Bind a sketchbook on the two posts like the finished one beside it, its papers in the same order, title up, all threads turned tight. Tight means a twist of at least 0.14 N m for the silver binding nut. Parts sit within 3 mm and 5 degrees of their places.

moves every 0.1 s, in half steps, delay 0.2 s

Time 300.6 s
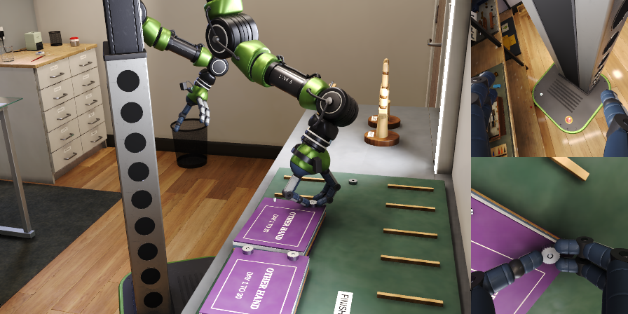C522 R536640522507600501597493523012t500484627i512514630m488513630e494552584 L453643691479570432427535559126t500575645i512426647m488426647e409547704

R497502505501586504500t500510496i500491495
R497502505501586502500
R497502505501586502500
R499502504501586502500
R499502504501586502500
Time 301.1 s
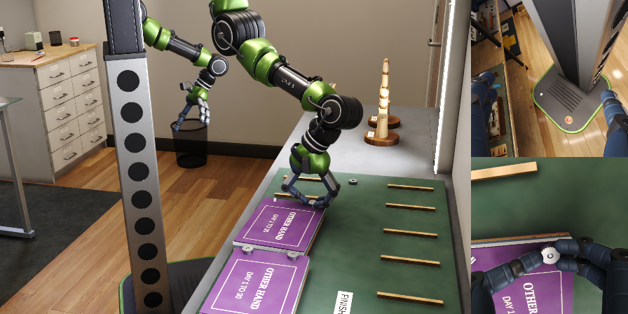C522 R536640522506600498592494461012t500485628i512514630m488514630e498549577 L453643691479570432427535559126t500575645i512426647m488426647e409547704

R499502504501586502500
R499502503503586501500
R499502503503586501500
R499502503503588501500
R499502503501588502500
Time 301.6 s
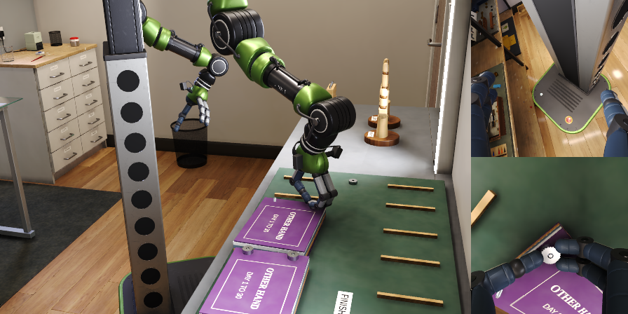C522 R536640522504600495551494414012t500485628i512515630m488514630e497548573 L453643691479570432427535559126t500575645i512426647m488426647e409547704

R499502503501586502500
R499502503501586502500
R499502503503586501500
R499502503503586501500i500490494
R499502503503586501500
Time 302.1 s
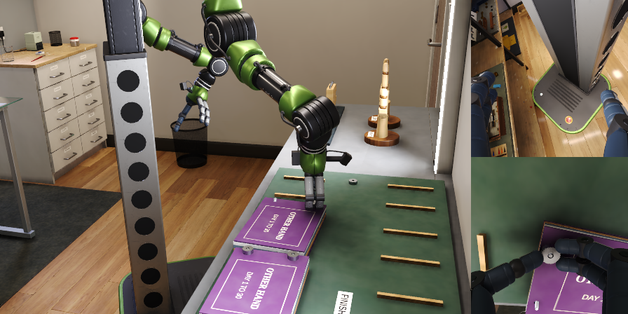C522 R537640522500600494489494401012t500485628i512515630m488514630e493549575 L453643691479570432427535559126t500575645i512426647m488426647e409547704

R498502501503586501500
R498502501501586502500
R498502501500586500500
R496502501500588500500
R496502501502588499500
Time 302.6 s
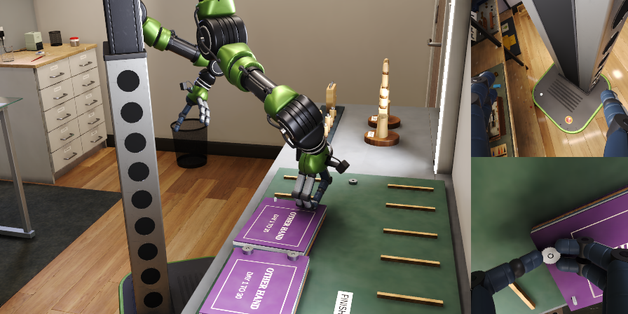C522 R537640522497600496433495426013t500484628i512515630m488514630e487552580 L453643691479570432427535559126t500575645i512426647m488426647e409547704

R497502503503588501500
R495502504503586501500
R495502506501586502500t500509495m500490495
R495502506500574500500
R495502506500548500500
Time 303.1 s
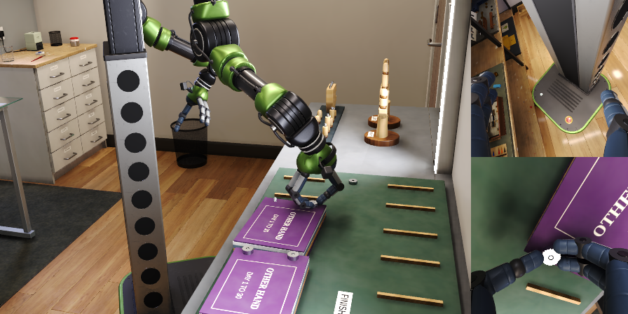C522 R537640522495600500402495481012t500485628i512512630m488516631e482555589 L453643691479570432427535559126t500575645i512426647m488426647e409547704

hold
R497502505500506500500
hold
hold
R495494506501500496500t500505498i500496497m500494497
R495488506499496490500t500501500i500499500m500499500
